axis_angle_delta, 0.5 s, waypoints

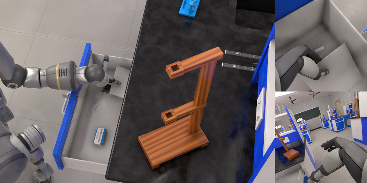R 461 -103 409, 9 88 -47, 99 -3 14, 81, tips 13 -10 103, 18 89 104, 3 90 105, -11 90 102, -24 88 86. L 331 572 41, 43 64 -64, 67 25 70, 3, tips 15 -28 104, 19 -46 106, 2 -41 104, -10 -39 101, -22 -39 91. Camera 1129 -77 1693, -37 36 -86, 69 72 0

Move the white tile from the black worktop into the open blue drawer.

right position: 0.0 0.0 0.0
left position: -0.7 -0.6 0.0; rotation: -0.55 0.83 0.00 0.5; gripper: 2.4; thumb: -0.3 1.1 0.0; index: -0.1 -1.6 -0.2; middle: 0.0 -1.2 0.0; ring: -0.1 -1.4 0.1; little: -0.2 -1.7 0.1
